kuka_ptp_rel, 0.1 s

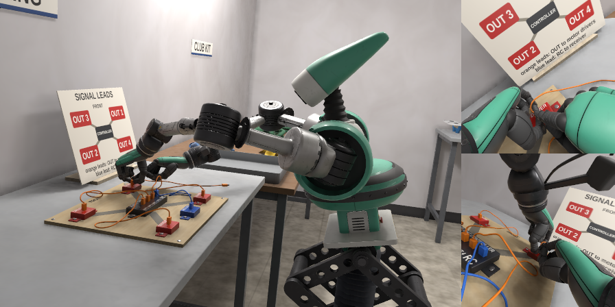R joints 115 33 -114 105 -158 34 -73, 615 41 21, 29 44 -85, 88 23 42, 0, tips 26 82 90, 22 112 122, 6 43 74, -10 40 66, -21 40 59. L joints 121 30 -114 83 79 -47 59, 674 68 27, 2 -13 -99, -99 10 -3, 0, tips 20 -38 107, 19 -57 108, 6 -45 62, -10 -43 56, -22 -42 51. Torso joints 159. Base. Camera 39 1367 419, 24 -95 -19, -96 -26 8

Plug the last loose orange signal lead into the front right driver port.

R: PTP_REL {A1 -0.27, A2 -0.04, A3 0.07, A4 -0.03, A5 -0.31, A6 0.08, A7 0.13}
L: GRIP(0.4)
L: SET_thumb({thumb_x 0.5, thumb_y 8.5, thumb_z 5.5})
L: SET_index({index_x -1.5, index_y -8.0, index_z 5.0})
